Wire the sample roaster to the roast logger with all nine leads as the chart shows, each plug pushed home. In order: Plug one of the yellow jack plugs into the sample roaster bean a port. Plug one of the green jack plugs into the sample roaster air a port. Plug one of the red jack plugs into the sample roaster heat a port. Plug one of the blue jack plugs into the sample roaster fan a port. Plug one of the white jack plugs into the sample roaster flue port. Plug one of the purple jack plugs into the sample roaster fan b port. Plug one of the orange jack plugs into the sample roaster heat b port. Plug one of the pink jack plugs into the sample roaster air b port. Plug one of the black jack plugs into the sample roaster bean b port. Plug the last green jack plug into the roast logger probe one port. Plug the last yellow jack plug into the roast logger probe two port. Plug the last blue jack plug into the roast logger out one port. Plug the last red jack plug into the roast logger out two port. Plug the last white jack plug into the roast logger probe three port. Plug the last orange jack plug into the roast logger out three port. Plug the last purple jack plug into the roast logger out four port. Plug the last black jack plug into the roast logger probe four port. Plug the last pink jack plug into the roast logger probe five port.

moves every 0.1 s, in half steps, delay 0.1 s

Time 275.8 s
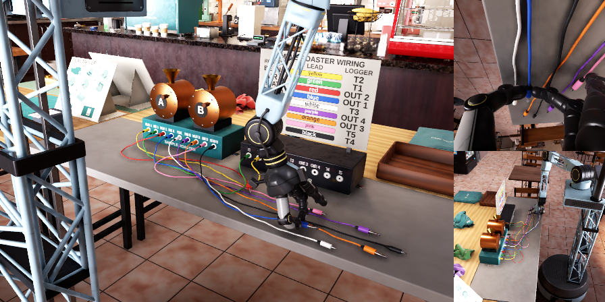C521 R554641486539591487549491587007t500483658i530610668m500513661r470609670e544464478

R472448567508472498500t500509495i500492505m500485492e497458501
R464460588512458496500t500511494i500492504m500483490r500499500e499474495
R462464591515450495500t500512493m500481488e499482483
R463468585518446497500t500513492i500496502m500479486e498488468
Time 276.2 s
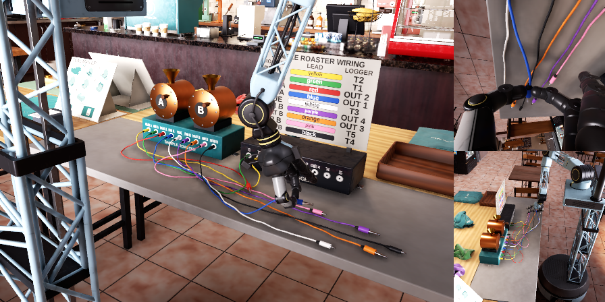C521 R550629498542591498534486593007t500483658i530601674m500513661r470605672e543455478

R468472581520446498500t500514492i500497501m500478486e498492457
R471478576519446500500t500515491i500498501m500477485r500506496e498498450
R472482574520446502500
R472488574519446504500m500475484
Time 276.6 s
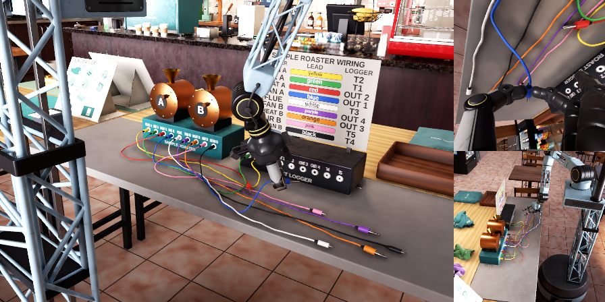C521 R543624515540589524498475597006t500484659i530596676m500513661r470602674e543452472

R472492574520446505500
R472500574519446507500
R473506572518444509500e494542424
R473514577517444510500e491564413
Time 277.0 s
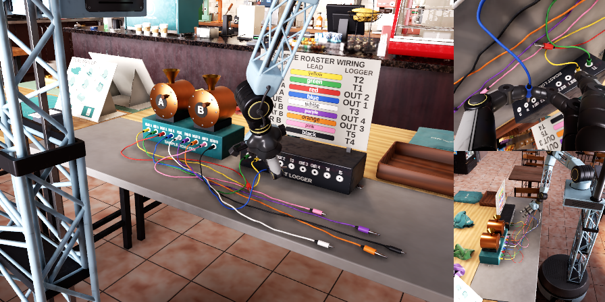C521 R537622531524585546465463586006t500484659i530596676m500513661r470603673e542454464

R473520580516446512500t500516490i500499500e487590401
R480524577514454511500
R485528572510460511500
R489530568508464510500
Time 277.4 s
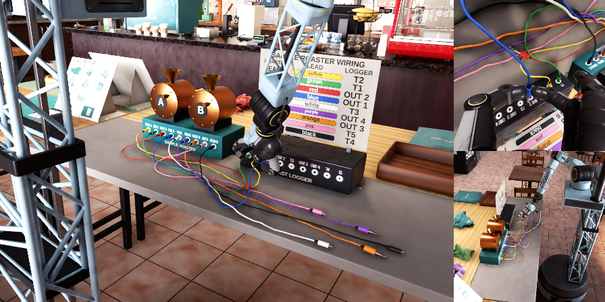C521 R531625547499581559440452564006t500484659i530595676m500513661r470603673e541468450

R502538567507470509500
R515546560508478507500
R518538548504488505500
R514522532
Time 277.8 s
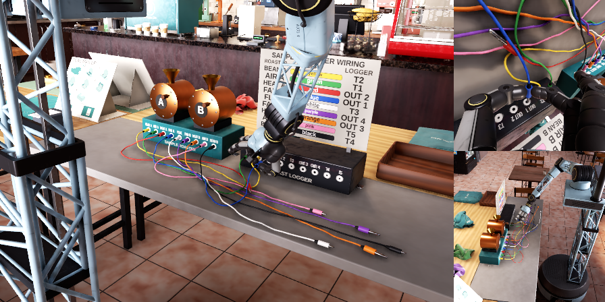C521 R530631559483578560431447549006t500484659i530595676m500513661r470603673e535494440

R509506517
Rt500513492i500498501m500480487r500504497
Rt500509494i500496502m500486491r500503498
Rt500508495i500498501m500488493
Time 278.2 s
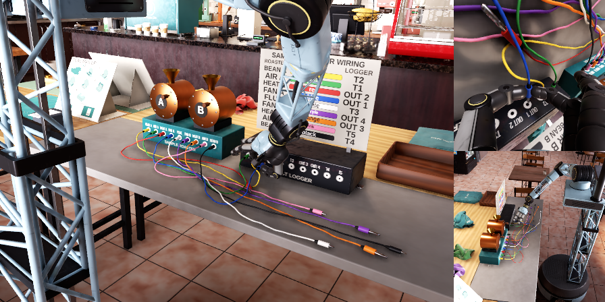C521 R533636565479577560430445546006t500484659i530595676m500512661r470603673e534500442

R500500500r500505497
Ri500501499
hold
hold
